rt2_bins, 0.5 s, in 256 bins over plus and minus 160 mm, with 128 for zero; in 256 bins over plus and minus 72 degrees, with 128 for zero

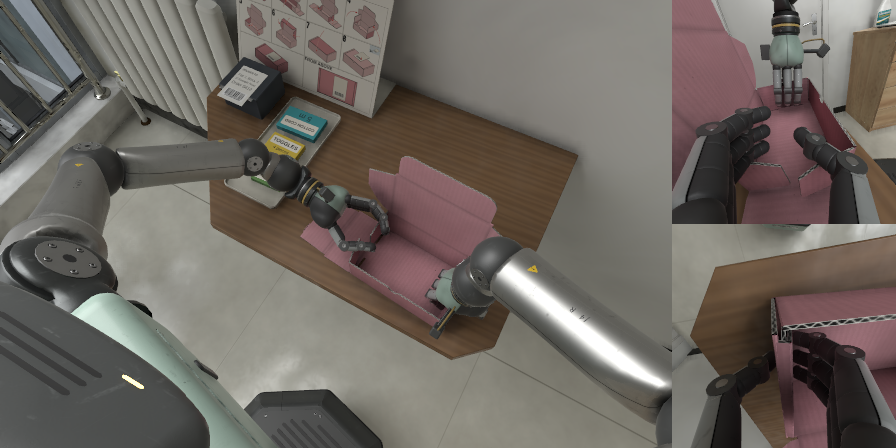R 522 -56 30, 17 10 -98, -14 99 8, 12, tips 0 -14 143, 23 16 145, 0 15 145, -23 15 145. L 503 136 82, 12 -98 -18, -96 -7 -28, 26, tips 0 20 143, 23 -24 146, 0 -24 146, -23 -24 146. Base. Camera 185 -116 913, 31 35 -88, 68 -73 -6

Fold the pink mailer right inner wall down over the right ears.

0 128 128 128 128 128 128 255 128 134 125 128 124 128 128 124 128 128 123 127 128 128 128 128 128 128 193 128 128 128 128 128 128 128 128 128 128 128 128 128 128 128
